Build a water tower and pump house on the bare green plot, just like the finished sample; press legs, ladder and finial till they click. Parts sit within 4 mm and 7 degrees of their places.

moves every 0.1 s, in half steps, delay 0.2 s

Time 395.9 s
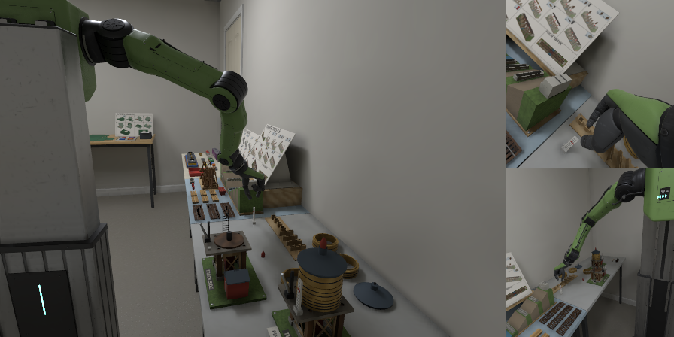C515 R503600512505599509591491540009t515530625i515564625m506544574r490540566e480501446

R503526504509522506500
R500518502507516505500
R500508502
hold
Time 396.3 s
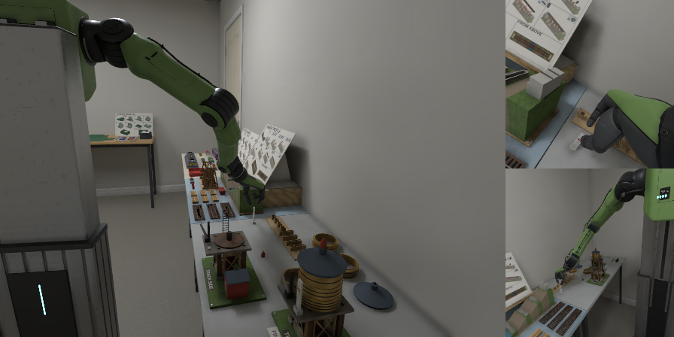C515 R504605513503599515596493526009t515530625i515564625m506544574r490540566e475510444

R500500500500500500500
R500500500
hold
R502500500505504503500
R504506499507506505500
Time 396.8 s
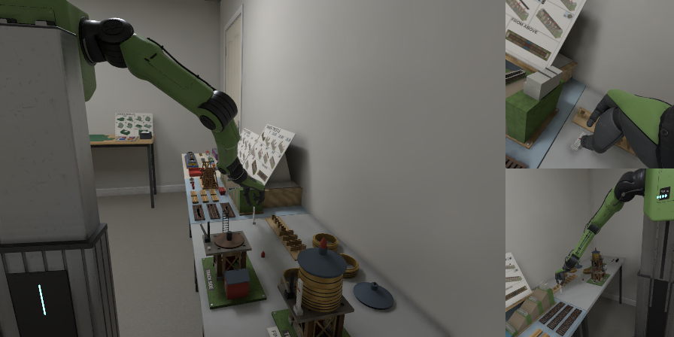C515 R504606513503599515597493525009t515530625i515564625m506544574r490540566e475510444

R502514500505506503500
R500524500498504502500
R498530500496502501500
R498530500496500501500
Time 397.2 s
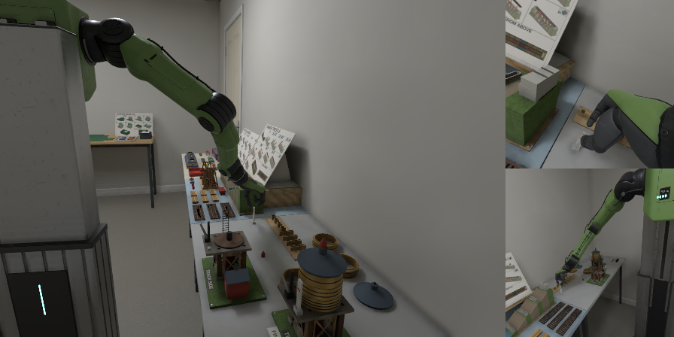C515 R504610512501598517598495521009t515530625i515564625m506544574r490540566e473513444

R500518500
R500506500498500498500
hold
R500498500500500500500
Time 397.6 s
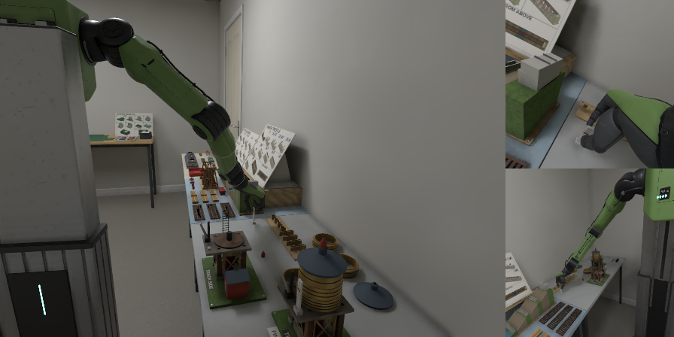C515 R504613513501599516598496521009t515530625i515564625m506544574r490540566e470518445

R500498500
Rt500505500i500496500
Rt500506500i500495500
Rt500506500i500495500
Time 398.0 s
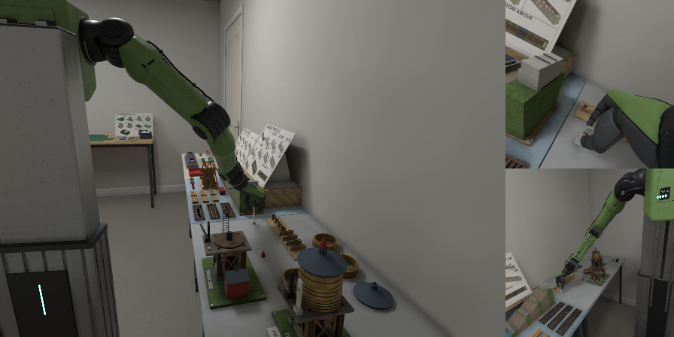C515 R504613513501599516598496521008t515531625i515563625m506543574r490540566e470518445

Rt500505500i500495500
Rt500505500i501495500
Rt500505500i501494500
Rt500505500i501494500
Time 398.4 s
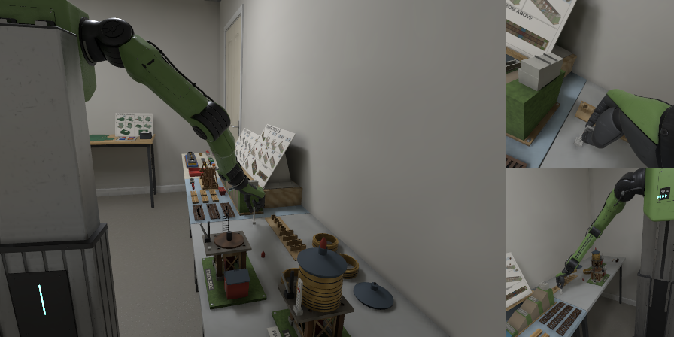C515 R504613513501599516598496521000t515538625i516557626m506543574r490540566e470518445

Rt500504499i500497499
Rt501508497i501493497m500500498r500501498
Rt501510496i501491496m500500497r500500497
Rm500500497r500500497
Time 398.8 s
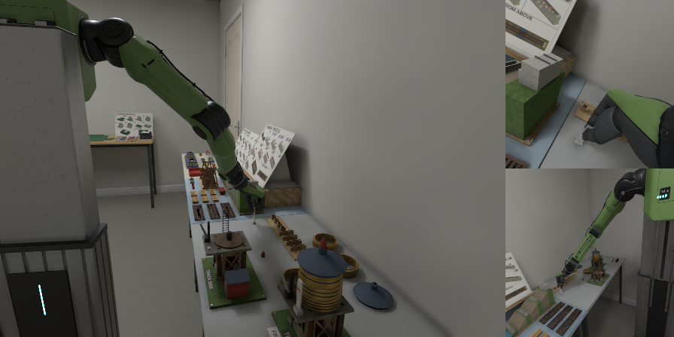C515 R504613513501599516598496521000t515540625i516555626m506544573r490540565e470518445

Rt501510497i502490497m500500497
Rr500499498
hold
hold
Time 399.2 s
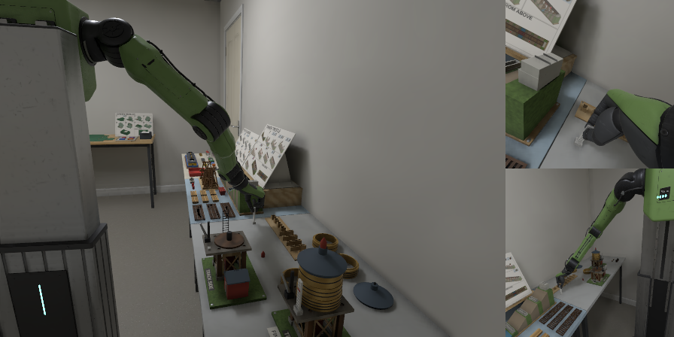C515 R504613513501599516598496521000t515541625i517555626m506544570r490540563e470518445

Rr500499499
Rr500499499
hold
hold
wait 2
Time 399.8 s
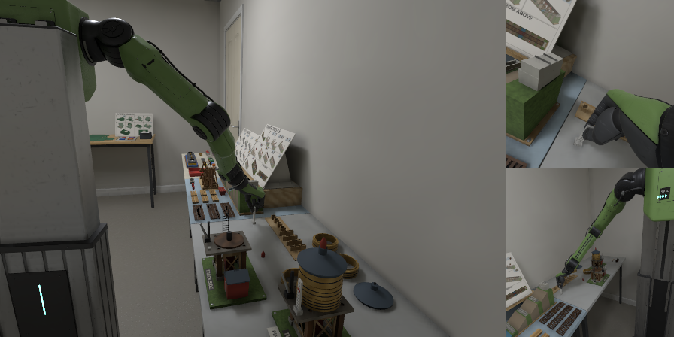C515 R504613513501599516598496521000t515541625i517555626m506544569r490538561e470518445

R500484500500500498500
R498470498502498498500
R496464499501498496500
R493464495499498496500
R482462491
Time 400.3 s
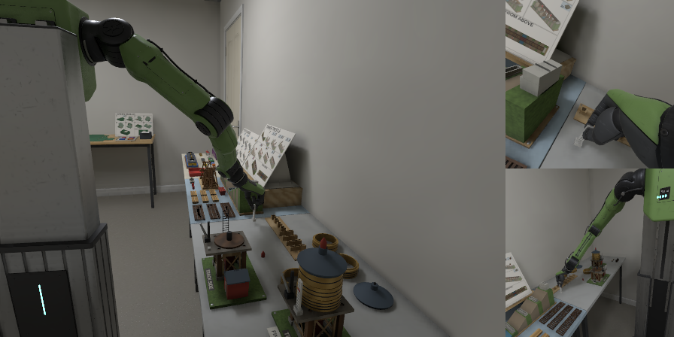C515 R504607512503599516597493522000t515541625i517555626m506544569r490538561e473513444

R470464484
R465468480498498500500
R468474482
R480486490
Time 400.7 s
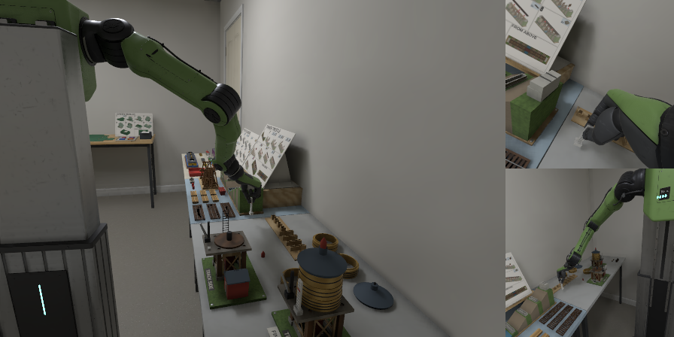C515 R498600509504599515597493524000t515541625i517555626m506544569r490538561e478503443

hold
R498502498
hold
hold
hold
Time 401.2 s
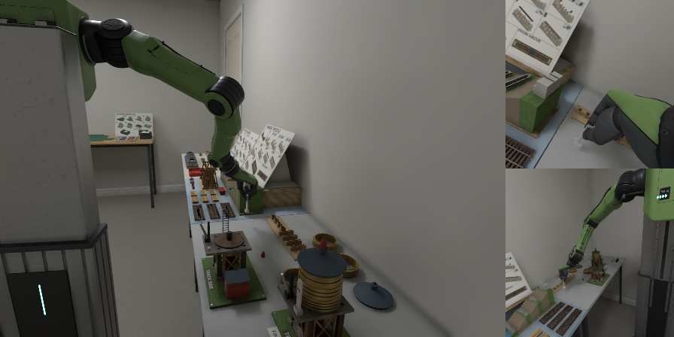C515 R496599508503599515597493524000t515541625i517555626m506544569r490538561e480501443

B500500498
B500500492
B500500483
B500500473
R502500498 B500500463
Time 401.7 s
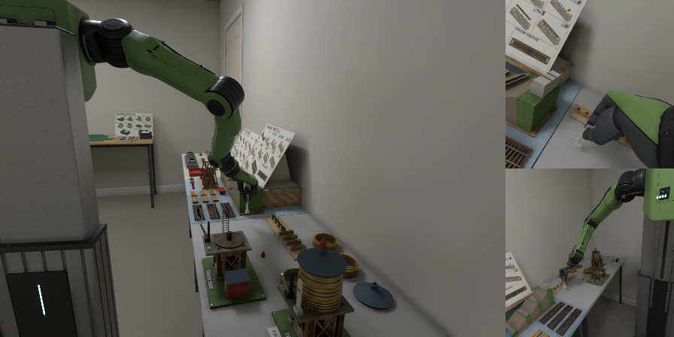C515 R498599505504599515597493521000t515541625i517555626m506544569r490538561e480501441

B500500455
B500500447
R499498498 B500500440
B500500434
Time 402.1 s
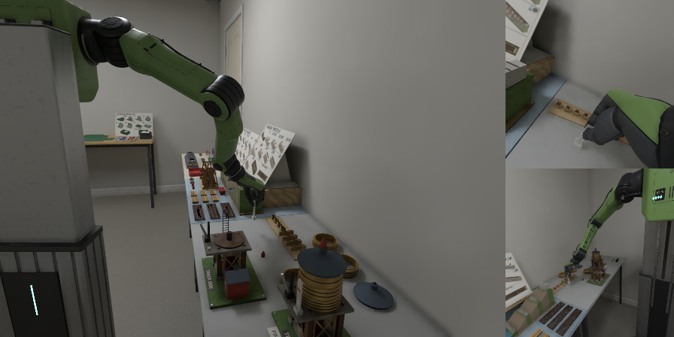C515 R506599488505599514599493509000t515541625i517555626m506544569r490538561e480501426

B500500429
R499500498 B500500424
B500500421
B500500419
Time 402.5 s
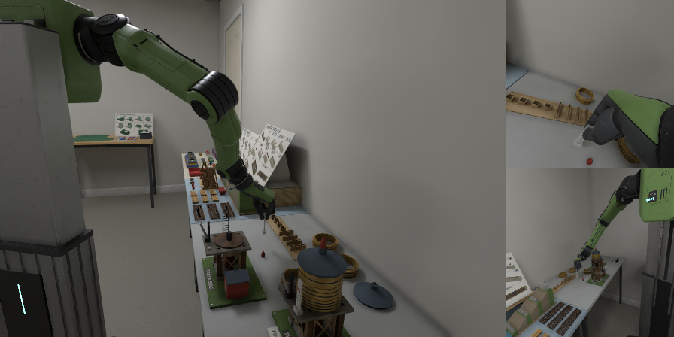C515 R514599457508599513599493488000t515541625i517555626m506544569r490538561e475500402

B500500416
B500500416
B500500417
B500500419
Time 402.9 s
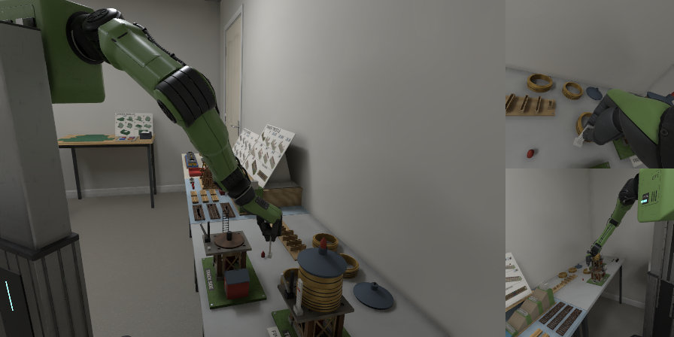C515 R514599420511599510593493464000t515541625i517555626m506544569r490538561e464500376

B500500422
B500500426
B500500431
B500500436
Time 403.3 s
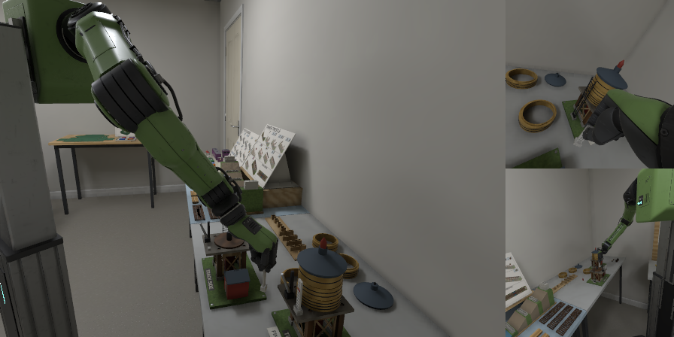C515 R507599385513599508582493444000t515541625i517555626m506544569r490538561e448500355

B500500443
B500500451
R501500503 B500500459
B500500467
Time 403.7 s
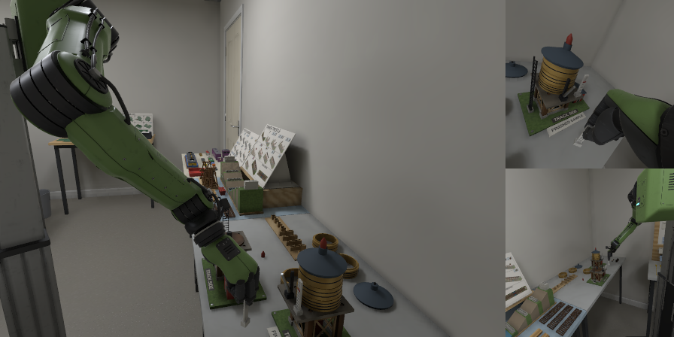C515 R496599362514599505571493430000t515541625i517555626m506544569r490538561e432500341

B500500476
B500500486
R501500502
hold
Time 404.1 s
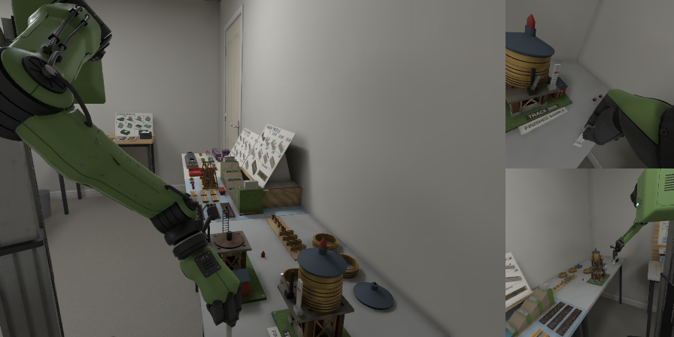C515 R490599352515599504566493425000t515541625i517555626m506544569r490538561e425501337

hold
hold
hold
R496494515501494502500
R492490533501486504500
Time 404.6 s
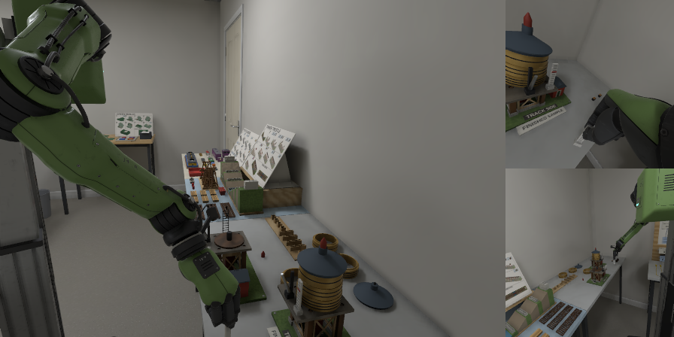C515 R490599352515599504566493425000t515541625i517555626m506544569r490538561e425501337

R490484549502476507500
R488482561502470507500
R486478571502468509500
R483478574502466507500
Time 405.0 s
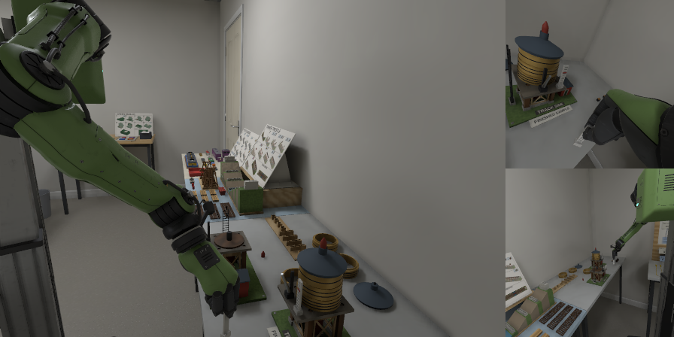C515 R488596362510599507577497436000t515541625i517555626m506544569r490538561e427497336

R482478576504464507500
R479480577504464507500
R480480575503464505500
R481480574503466503500
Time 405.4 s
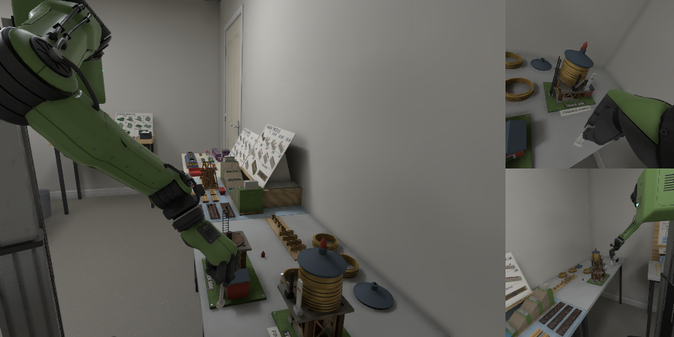C515 R484591378502599510591502458000t515541625i517555626m506544569r490538561e429495336

R481478574504464501500
R481480574504464501500
R479482571502464499500
R480482569503464497500
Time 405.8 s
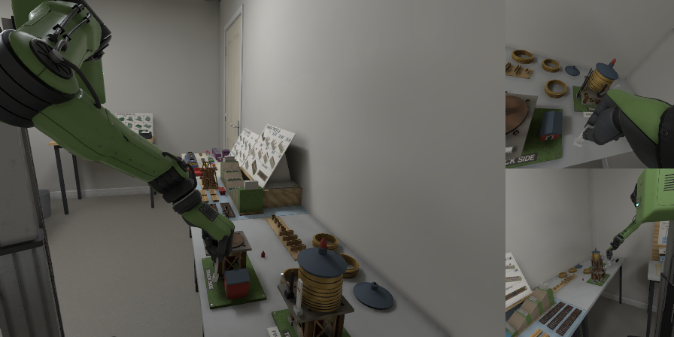C515 R480587392498599512598504480000t515541625i517555626m506544569r490538561e428497336

R478480569506464495500
R478482567506466493500
R478486560506470493500
R479492550506474493500
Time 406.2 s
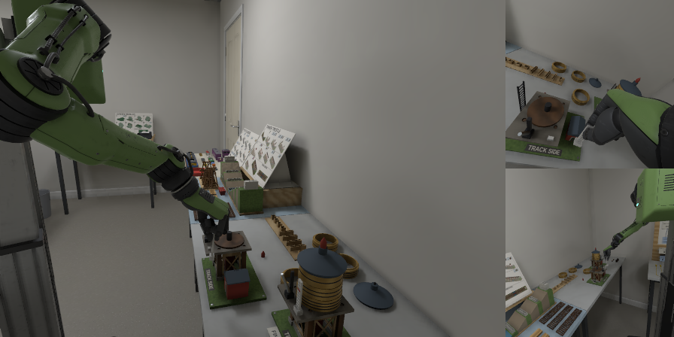C515 R476583406498599514600502506000t515541625i517555626m506544569r490538561e422504338

R485496537506478493500
R490498526504486495500
R494500513
R497500503502498501500
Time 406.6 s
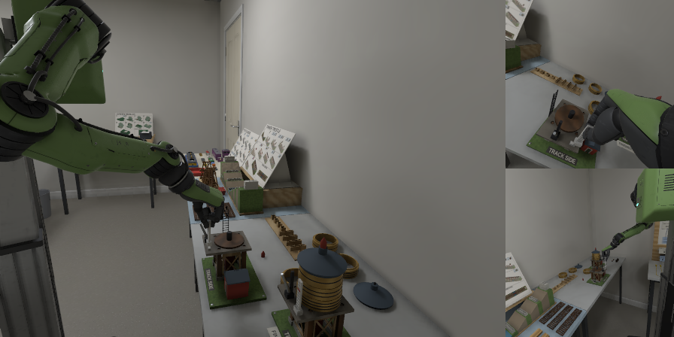C515 R472581416500598518597496524000t515541625i517555626m506544569r490538561e416510339

R500500500
hold
R500500500500500500500
hold
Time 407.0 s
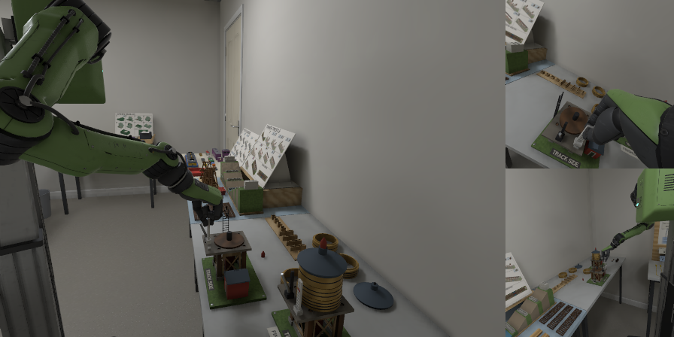C515 R472581417500598518596495526000t515541625i517555626m506544569r490538561e416510339

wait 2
R498502499
hold
R500500500
hold
B500500495
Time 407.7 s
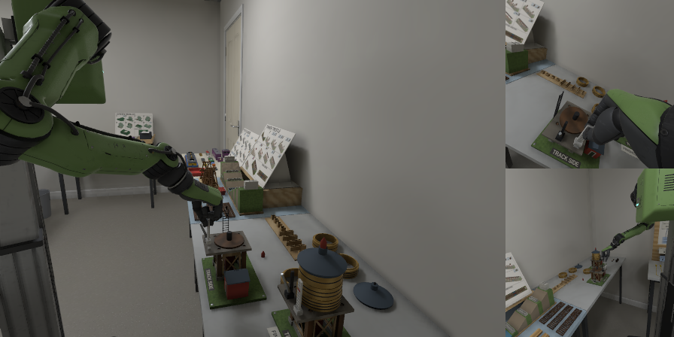C515 R472582417500598518596495526000t515541625i517555626m506544569r490538561e416510339

B500500482
B500500467
B500500463
R499500498 B500500473
hold
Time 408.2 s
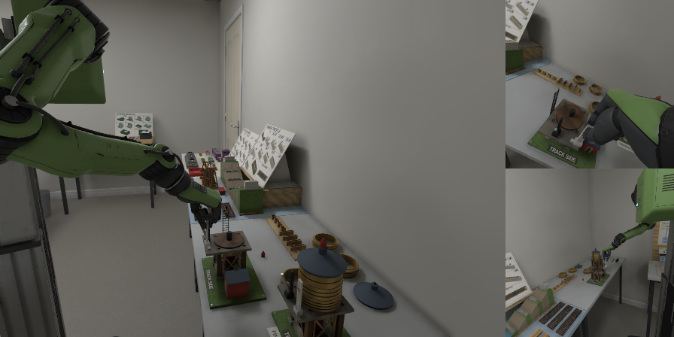C515 R470582411501598518598495520000t515541625i517555626m506544569r490538561e409510336

R502500502
R501500504
hold
hold
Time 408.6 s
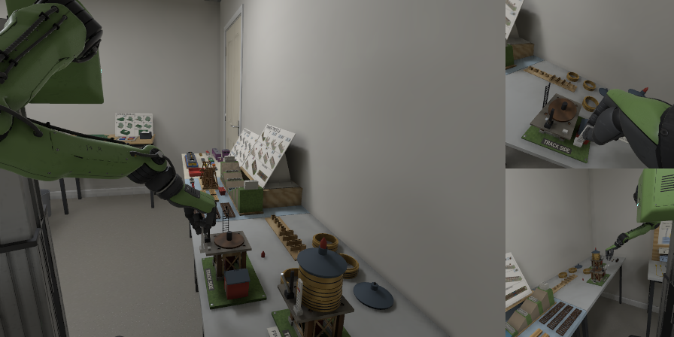C515 R470582407502598518599495517000t515541625i517555626m506544569r490538561e407510335

hold
R502494511500504498500
R506492523500510498500
R506494534498510498500
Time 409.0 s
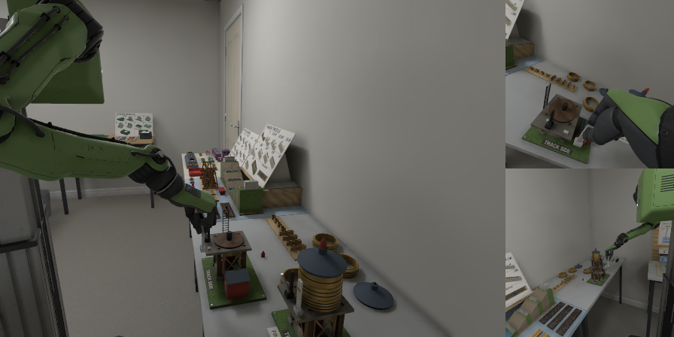C515 R470581408502598518599495516000t515541625i517555626m506544569r490538561e406511336

R507500538496508497500
R507504536
R507506528
R505504515500500500500
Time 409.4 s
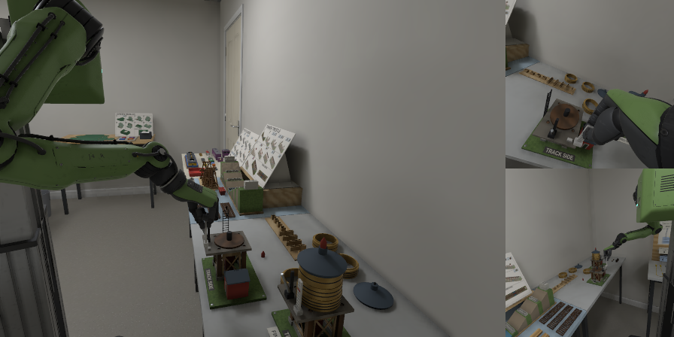C515 R471581415505598517599493510000t515541625i517555626m506544569r490538561e398525346

hold
hold
R498500500500500500500
R500500500
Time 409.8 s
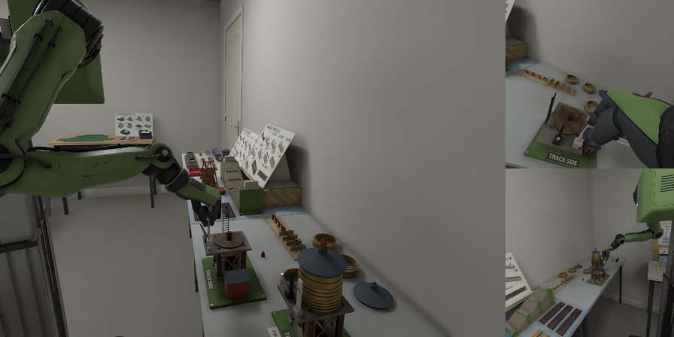C515 R472582417505598517599493510000t515541625i517555626m506544569r490538561e397528349

R500506500500504502500
R500512500499506504500
R500514500
R500512500
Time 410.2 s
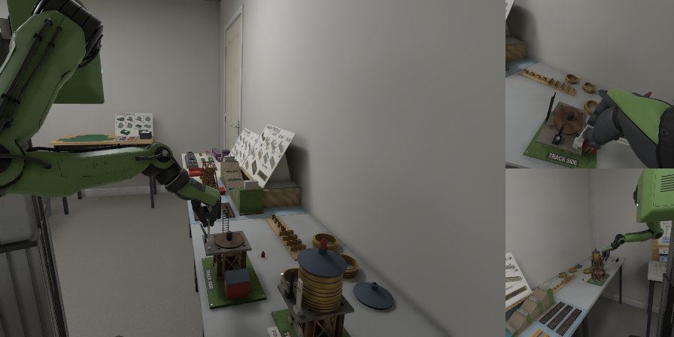C515 R472583417505599516600494508000t515541625i517555626m506544569r490538561e396529351

R500508500
R500504500
R502504500
hold
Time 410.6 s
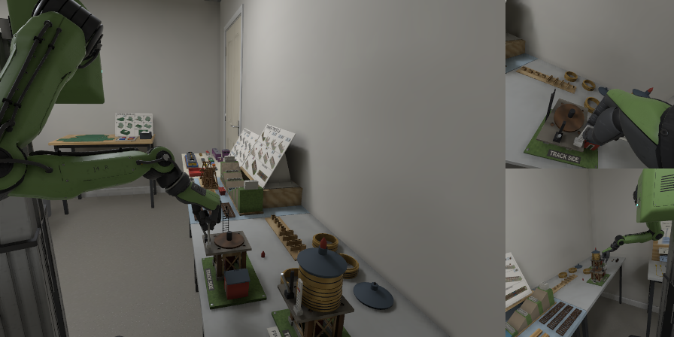C515 R472585417504599516600495507000t515541625i517555626m506544569r490538561e396530352

R500502500
R500504500
hold
R500502500
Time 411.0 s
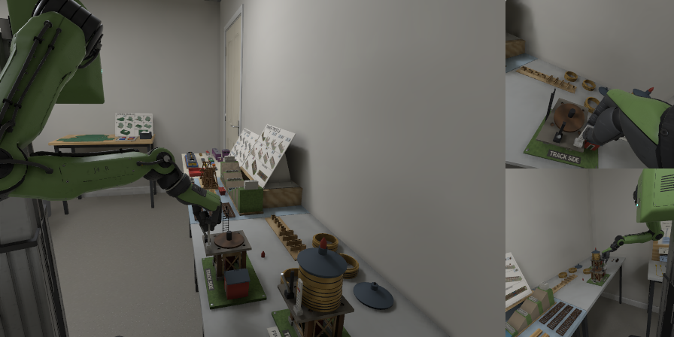C515 R472585417504599516600495507000t515541625i517555626m506544569r490538561e396530352

hold
hold
R500492500
R500484500
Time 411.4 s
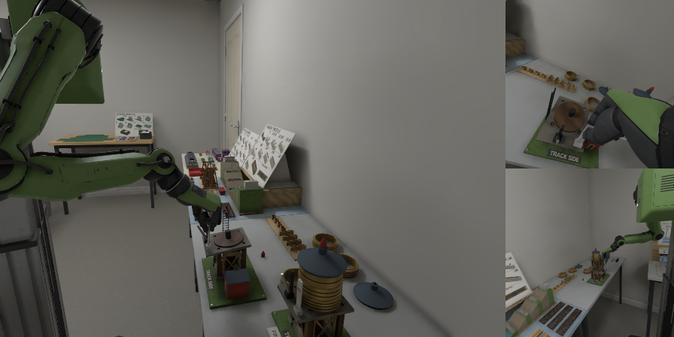C515 R472586417504599516600495507000t515541625i517555626m506544569r490538561e395530352

R500482500
R500484502500500498500
R498490502
hold
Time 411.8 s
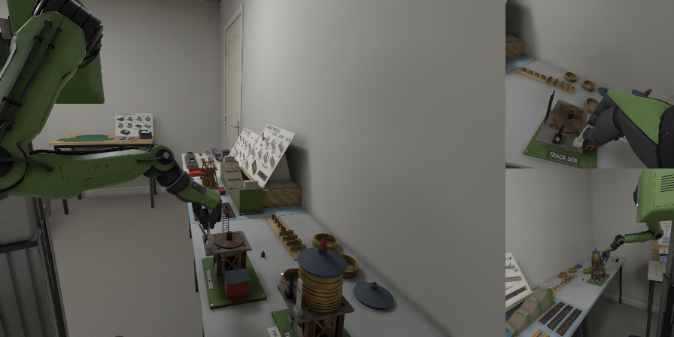C515 R472582417505599516600494507000t515541625i517555626m506544569r490538561e397529351

hold
R500500500
hold
hold
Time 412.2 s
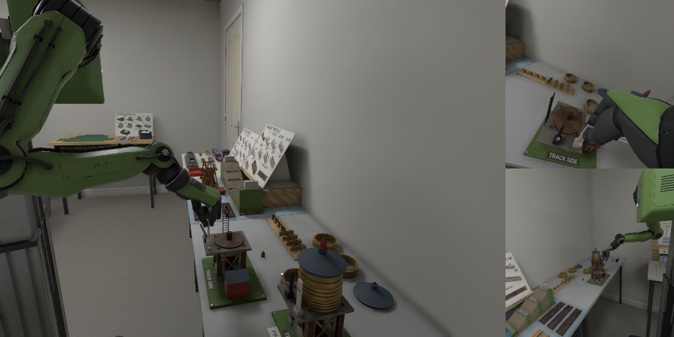C515 R472582417505599516600494507000t515541625i517555626m506544569r490538561e397529350

R500504500502504502500
R502506500502506502500
R502506502502506502500
R502506502502506502500
R502508500
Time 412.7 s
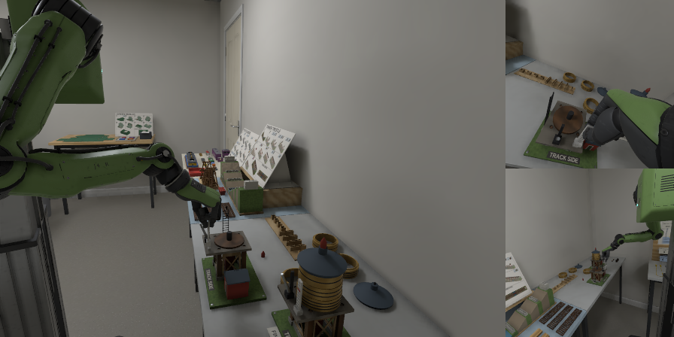C515 R472583417504598517600495504000t515541625i517555626m506544569r490538561e396530351

R502510500
R500508500
R500506500
R502504500
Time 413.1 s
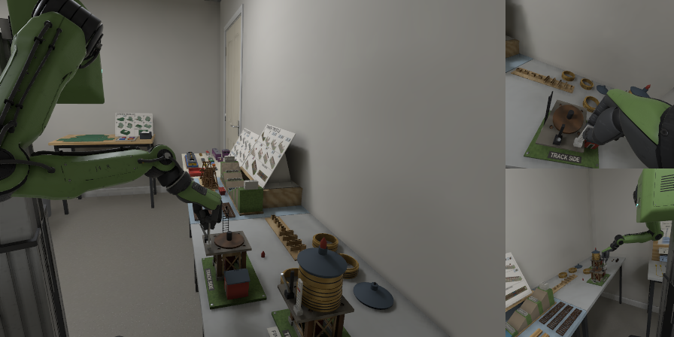C515 R472585417503598518600496502000t515541625i517555626m506544569r490538561e396531353

R502502500
R500504498
R500504498
R500504500
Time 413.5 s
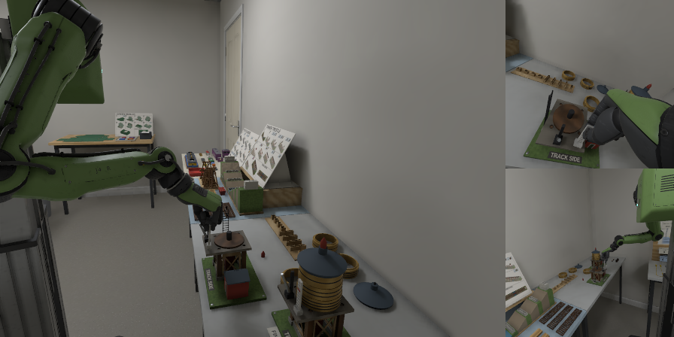C515 R472585417503598518600496502000t515541625i517555626m506544569r490538561e396531353

R500502500500500500500
hold
hold
R500492502
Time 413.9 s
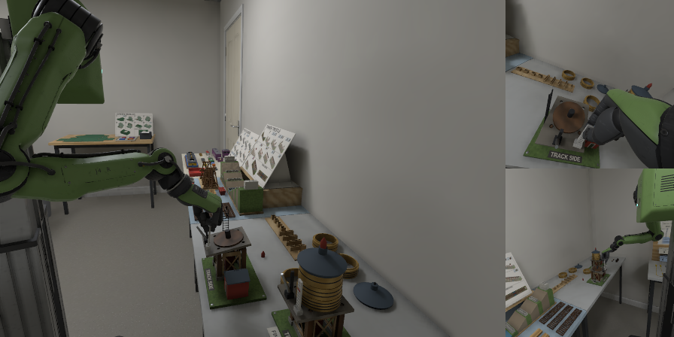C515 R472586417503598518600496502000t515541625i517555626m506544569r490538561e396531353

R500484502
R500482500
R500482500500500498500
hold
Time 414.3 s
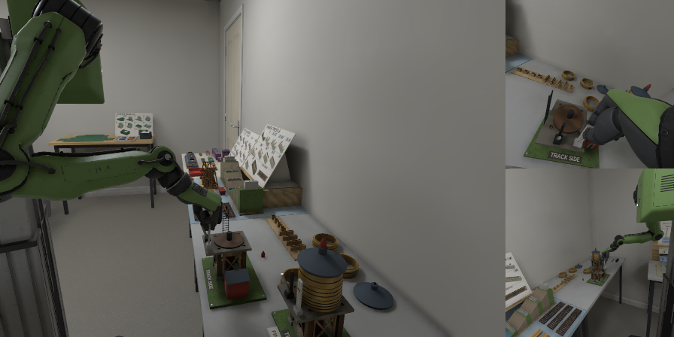C515 R472584417503598518600496502000t515541625i517555626m506544569r490538561e397530352

hold
hold
B500500495
B500500481
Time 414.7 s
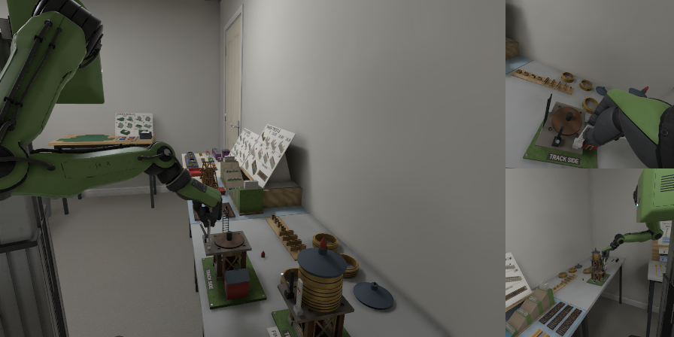C515 R472582417504598518600496502000t515541625i517555626m506544569r490538561e397530351

B500500462
R498498498 B500500447
B500500441
B500500444
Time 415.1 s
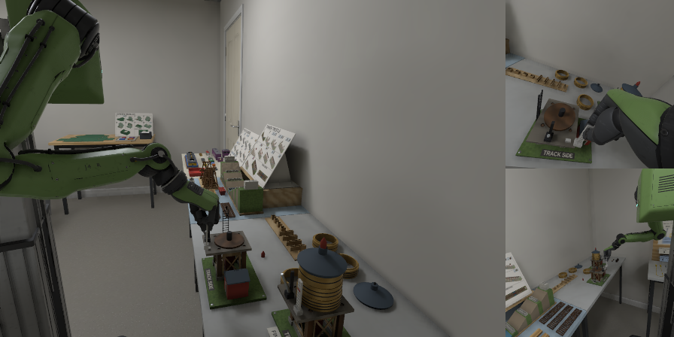C515 R470582404506598517599496490000t515541625i517555626m506544569r490538561e389529348

B500500455
B500500473
hold
R502500502
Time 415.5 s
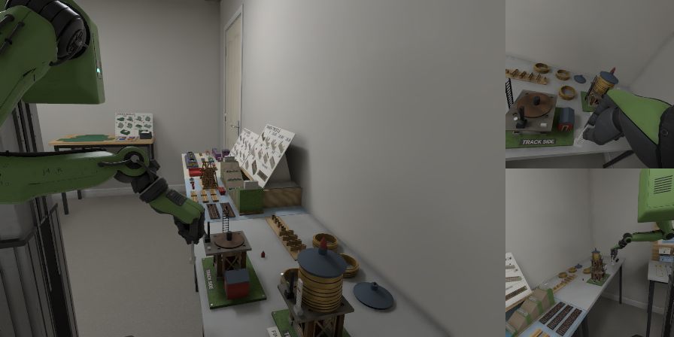C515 R465582392508598516598496479000t515541625i517555626m506544569r490538561e377529345

hold
R500500502
hold
hold
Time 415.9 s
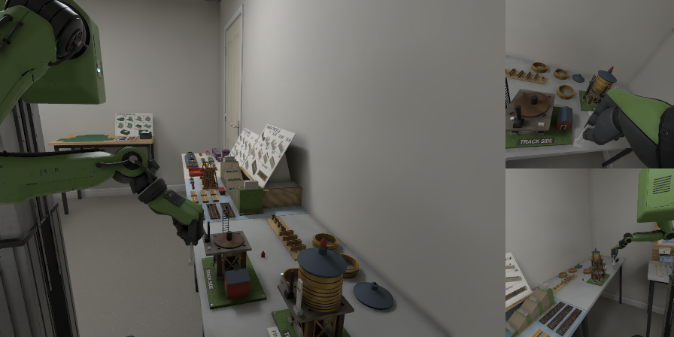C515 R465582393508598516598496479000t515541625i517555626m506544569r490538561e377530346

hold
R505498520500496498500
R510496540500492498500
R514494562498486496500
